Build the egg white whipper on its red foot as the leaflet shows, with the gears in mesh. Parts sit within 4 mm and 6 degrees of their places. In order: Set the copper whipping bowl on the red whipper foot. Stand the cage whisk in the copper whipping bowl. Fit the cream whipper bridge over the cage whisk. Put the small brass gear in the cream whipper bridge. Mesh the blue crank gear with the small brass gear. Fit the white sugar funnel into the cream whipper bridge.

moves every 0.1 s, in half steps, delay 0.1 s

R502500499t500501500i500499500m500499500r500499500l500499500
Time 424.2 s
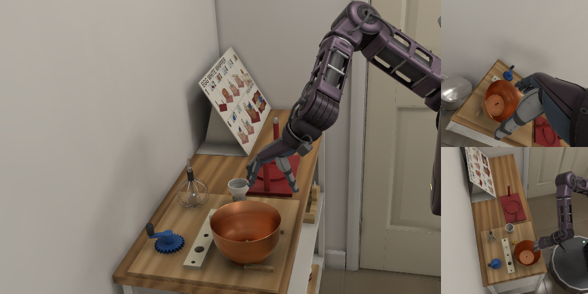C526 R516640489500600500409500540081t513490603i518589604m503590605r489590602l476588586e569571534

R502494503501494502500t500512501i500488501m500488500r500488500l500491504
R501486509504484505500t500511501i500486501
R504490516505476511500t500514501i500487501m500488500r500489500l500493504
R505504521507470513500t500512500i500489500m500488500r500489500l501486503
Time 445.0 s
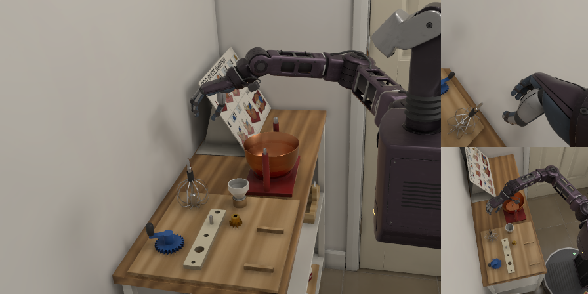C526 R480633572466594497407466489034t513516604i517563605m503562605r489563602l477564592e581612579

R513508487508482493500
R511504491506488494500
R505502492503492498500
hold
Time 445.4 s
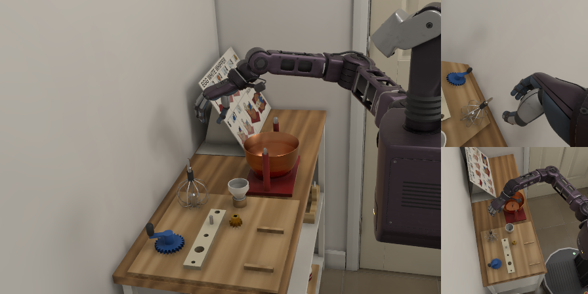C526 R482634570471596499407471476034t513516604i517563605m503562605r489563602l477564592e581613579

hold
R490494494500506496500
R479494489500514488500
R465508484500520484500
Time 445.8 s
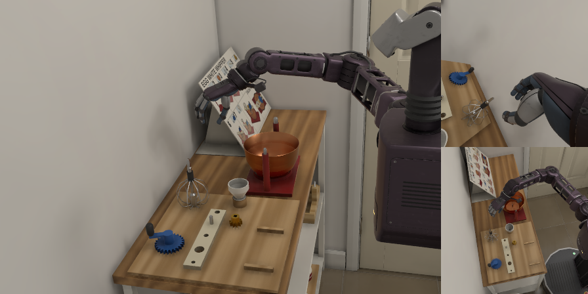C526 R481634570473596499406473478034t513516604i517563605m503562605r489563602l477564592e578612578

R457526482500524481500
R454540481499526479500
R453548479498526480500
R456554480498524480500
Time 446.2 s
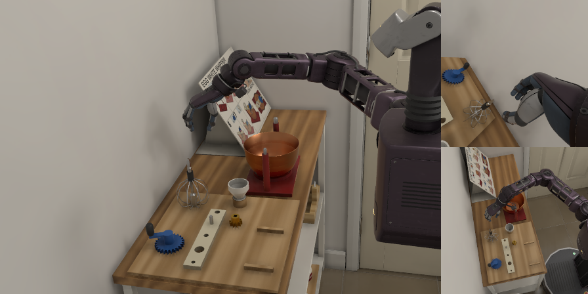C526 R472641566487599502401487495034t513516604i517563605m503562605r489563602l477564592e564610574

R459554482496522481500
R471550487497518488500
R483542491499510494500
R494524494501504497500
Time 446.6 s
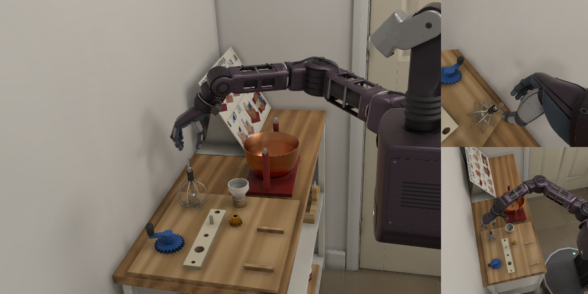C526 R465652563499600500400499509034t513516604i517563605m503562605r489563602l477564592e554612570

hold
R501500497500500500500
R501498497
hold
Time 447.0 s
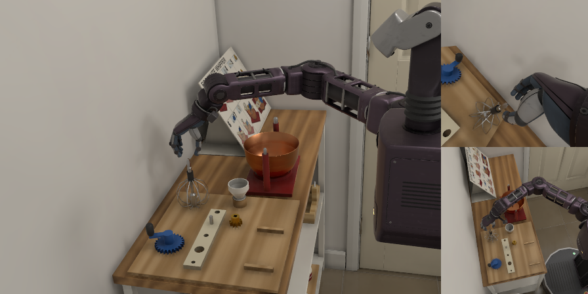C526 R464654563500600500401500511034t513516604i517563605m503562605r489563602l477564592e554613570

hold
hold
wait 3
R503520498
R502544496
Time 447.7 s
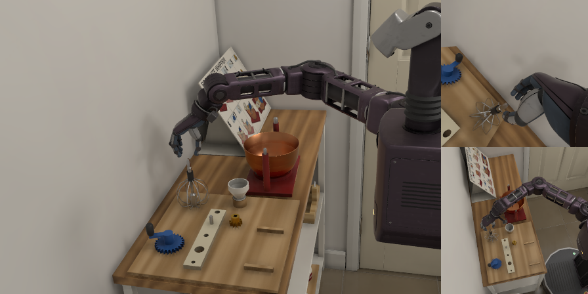C526 R464656563500600500401500511034t513516604i517563605m503562605r489563602l477564592e554614570

R501560497
R501562497
R501550497e500516500
R501534497
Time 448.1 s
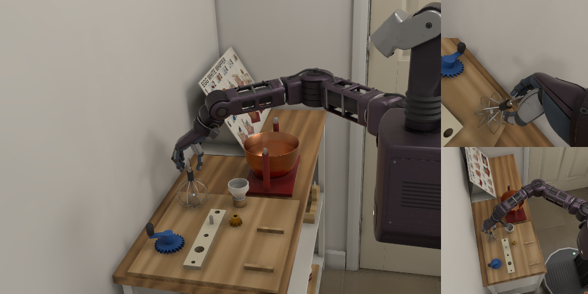C526 R464668563500600500401501511034t513516604i517563605m503562605r489563602l477564592e554619570

R501516497
hold
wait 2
Rt500504500i500496500m500495500r500495500l500497500
hold
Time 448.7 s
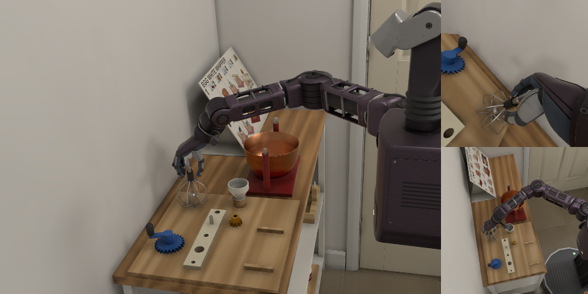C526 R464671563500600500401500510033t513516604i517563605m503562605r489563602l477564592e554619570

Ri500496500m500495500r500495500
Rt500503500i500496500m500495500r500495500l500497500
Ri500496500m500495500r500495500l500496500
Rt500503500i500496500m500495500r500495500
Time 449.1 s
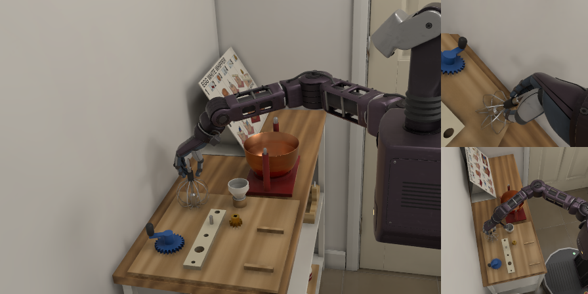C526 R464671563500600500401500511023t513521604i517557605m503556605r489556602l477561592e554619570

Ri500496500m500495500r500495500l500496500
Rt500503500i500496500m500495500r500495500l500495500
Rt500503500i500496500m500495500r500495500l500494500
Rt500498500i500496500m500495500r500495500l500494499
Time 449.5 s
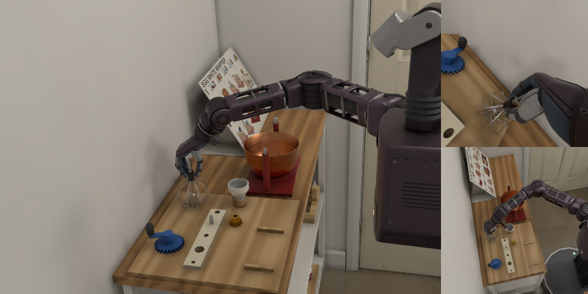C526 R464671563500600500401500511015t513524604i517552605m503550605r489550602l477555592e554619570

Rt500499500i500499500m500499500r500496500l500493500
Rt500505499i500499499
Rt501510498i500497498m501499498
Rt501511498i500496499
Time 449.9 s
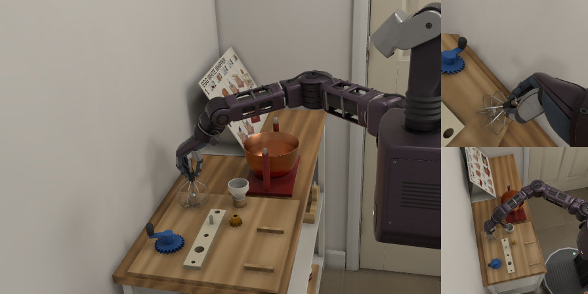C526 R464671563500600500401500511013t513524604i517551605m503548606r489546602l477548592e554619570

R501488497i500494498m501496498r500499500l500499499
R501472497t500506499i500494499
R503452498m500496499
R504434500m500497499
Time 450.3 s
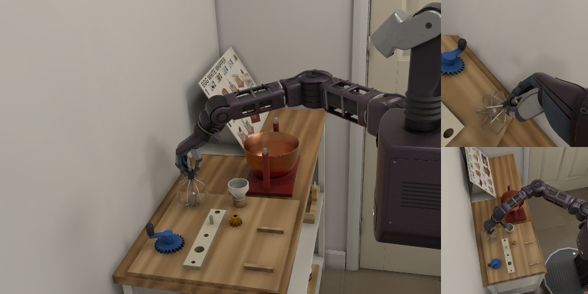C526 R464667563500600500401500511011t513525604i518551605m504548605r489545602l477546591e554617570

R511422503t500508497
R522410510
R541412522t501510497i499493498m500496499r500498500l500498500
R561424536e557470522
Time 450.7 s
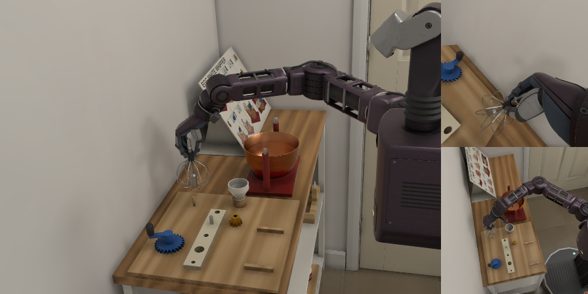C526 R467650565500600500401500511011t513526604i518551605m504548605r489545602l477546591e559611572

R576444546500498500500
R583466551
R587482553499498498500
R590490554
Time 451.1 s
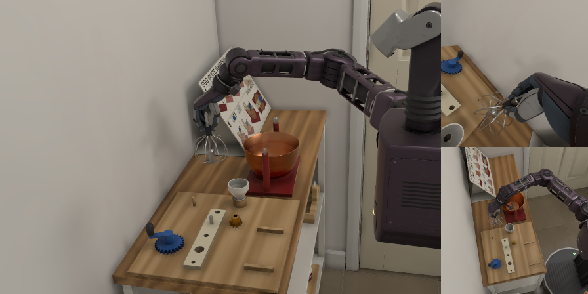C526 R484640575500600500400500510011t513525604i517551606m503547605r489543602l477545591e575609577

R590490554
R590492554
R590494554500498500500
R590500554
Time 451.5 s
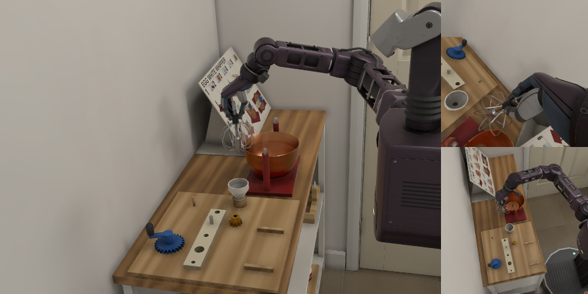C526 R503639587500600500400500509011t513525604i517551606m503547605r489543602l477545591e592612579

R584514552499498498500
R578534549
R562554538
R541564522
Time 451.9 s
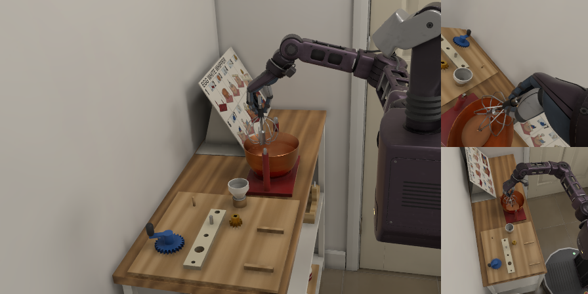C526 R521644599500600499400500508011t513525604i517551606m503547605r489543602l477545591e606616578

R520562509
R507548503502500499500
R502530499
R501514497
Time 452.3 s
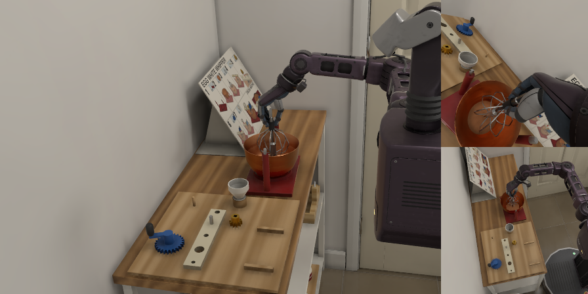C526 R525655601501600499400501508011t513525604i517551606m503547605r489543602l477545591e609617577

R501504497
R499500498
hold
hold
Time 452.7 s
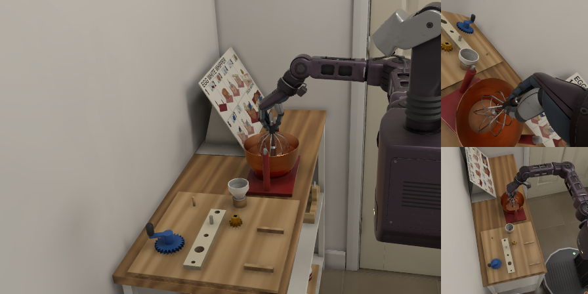C526 R525657601501600500400501508011t513525604i517551606m503547605r489543602l477545591e609617577

hold
hold
hold
R498498497
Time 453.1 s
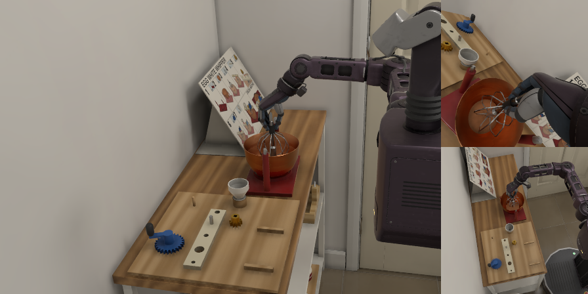C526 R524657601501600500400501508011t513525604i517551606m503547605r489543602l477545591e609617577

hold
hold
hold
R499500498500498500500
R496504500499496503500
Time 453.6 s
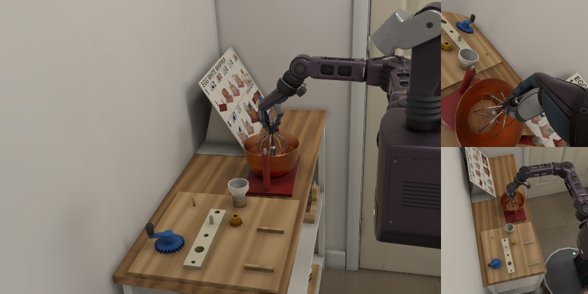C526 R524658601501600500400501507011t513525604i517551606m503547605r489543602l477545591e609617577

R497506502500496504500
R499508498
R501510497
R501510497
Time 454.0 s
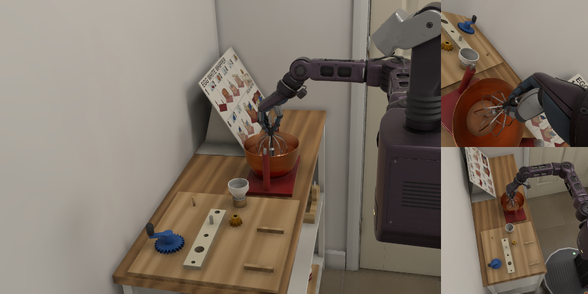C526 R524660601499600500400499505011t513525604i517551606m503547605r489543602l477545591e609617577

R499508498
R499508498
R499510498
R501510497
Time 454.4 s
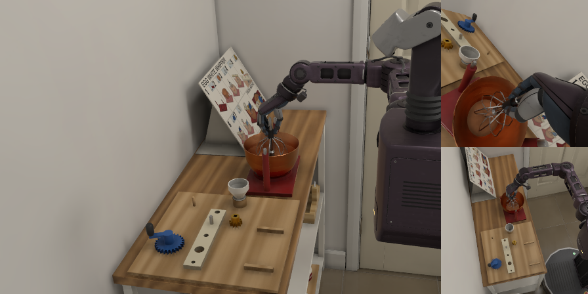C526 R524662601499600500400499505011t513525604i517551606m503547605r489543602l477545591e609618577

R501510497
R501508497
R499508498
R498508497
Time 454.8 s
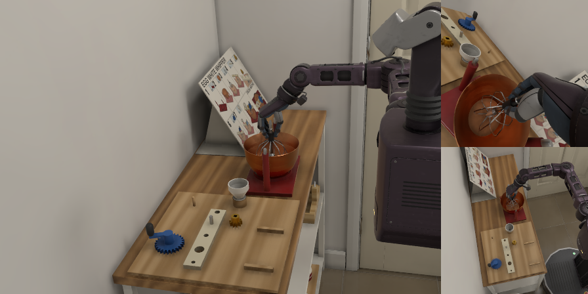C526 R524664601499600500400499505011t513525604i517551606m503547605r489543602l477545591e609618577

R500510496
R501510497
R501510497
R501510497
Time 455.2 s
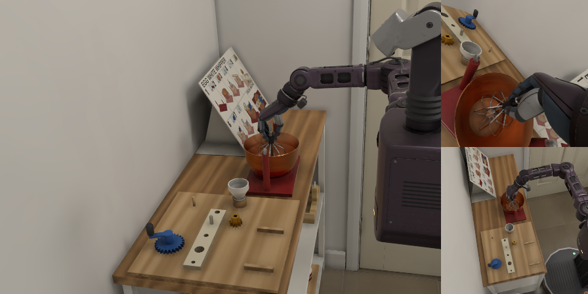C526 R524667601499600500400499505011t513525604i517551606m503547605r489543602l477545591e609618577

R499508498
R499508498
R499506498
R501502497
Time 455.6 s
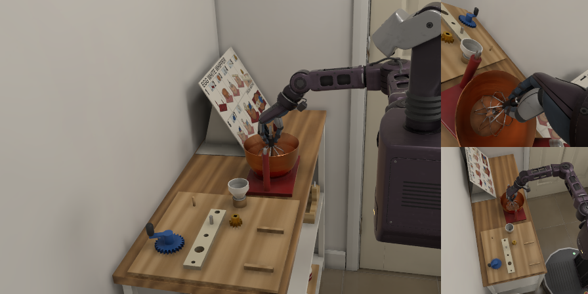C526 R524669601499600500400499505011t513525604i517551606m503547605r489543602l477545591e609618577

Ri500492497m500498499
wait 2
R499502498t500505499i500496499m500499500
Rt501500500i499500500m501500500
Rt500498500i499503500m500502500r500502500l500502500
Rt500496500i499504500m500504500r500505500l500505500
Rt499491500i500510500m500511500r500511500l499513500
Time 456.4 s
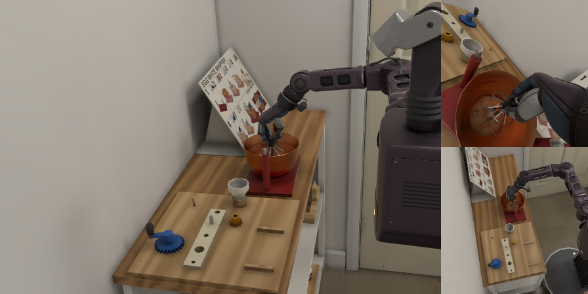C526 R524669601499600500400499505014t513524604i517552605m503548605r489544602l477545591e609618577

Rt499492500m500513500r500515500l499512501
Rt500497500i500505500m500509500l500509501
Ri500501500r500508500l500507500
Rr500504500
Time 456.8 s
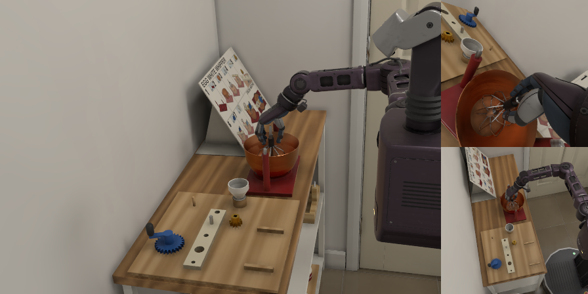C526 R524669601499600500400499505031t513517604i517561606m503560605r489558602l477558592e609618577

Rt500501500
hold
Rl500501500
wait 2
R500472496t500488500i500512500m500512500r500512500l500511500
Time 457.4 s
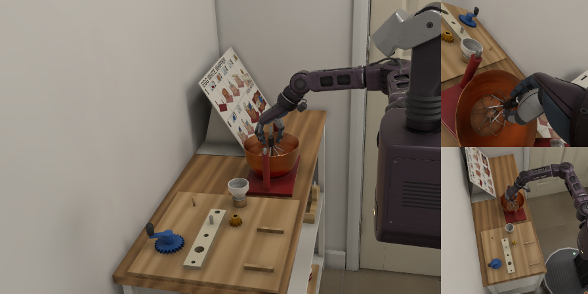C526 R524669601499600500400499505030t513518604i517561606m503561605r489561602l477563592e609618577

R498444492t500487500i500513500m500513500r500513500
R488424479500502500500
R478422462500504500500
R461442437500504500500
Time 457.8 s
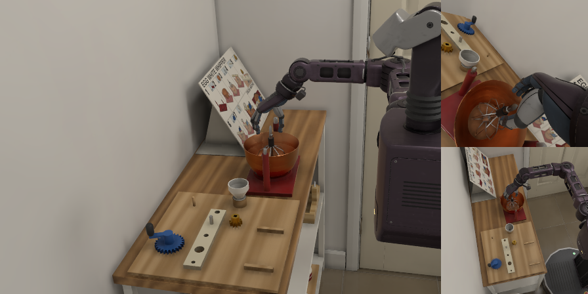C526 R521655597498600500400498507055t513506604i517573606m503573605r489574602l477573592e608617577

R449470418499506498500
R444500410499508498500
R443518408500508500500
R444526410500506500500
